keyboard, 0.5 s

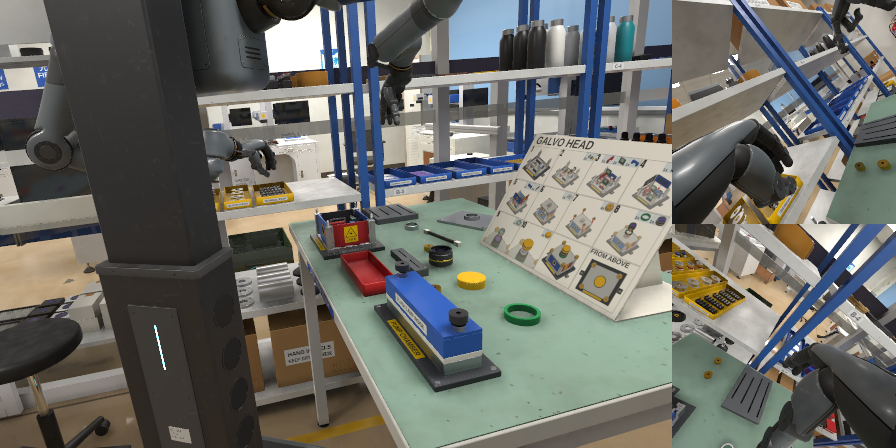R 155 59 1235, 0 100 -1, -12 1 99, 96, tips 16 -13 122, 29 106 123, 6 107 124, -13 40 67. L -217 170 1245, 28 82 50, -37 57 -73, 12, tips 16 -32 123, 25 -61 124, 6 -61 125, -13 -40 67. Base. Camera 377, -2 28 96, 100 8 0

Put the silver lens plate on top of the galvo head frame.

R> d62 f69 s4 e20 x27 thumb -1 15 0 index -1 -12 0 middle 0 -11 0
